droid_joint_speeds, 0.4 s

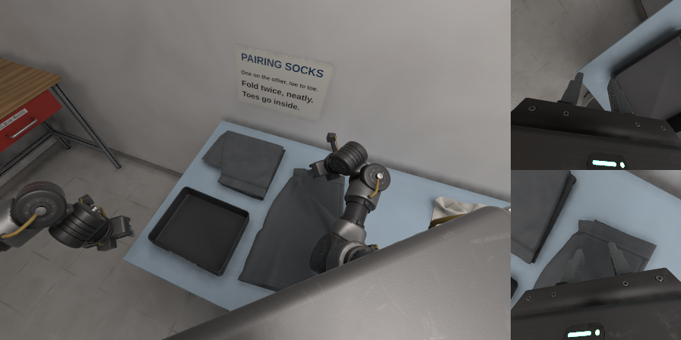R joints 16 -5 49 99 -70 -84 21, 509 -403 909, 47 0 -88, 0 -100 0, 44. L joints 50 39 -68 104 -83 -43 144, 486 257 924, 26 0 -97, 0 -100 0, 44. Torso joints 906. Base. Head -20 54. Camera 120 -25 1592, 55 -20 -81, -34 -94 0

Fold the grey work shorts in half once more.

[0.00, 0.00, -0.01, 0.00, 0.00, 0.00, 0.00, 0.60, 0.00, 0.00, 0.00, 0.00, 0.00, 0.00, 0.00, 0.60, 0.000, 0.001, 0.000, -0.608, 0.00, 0.00]
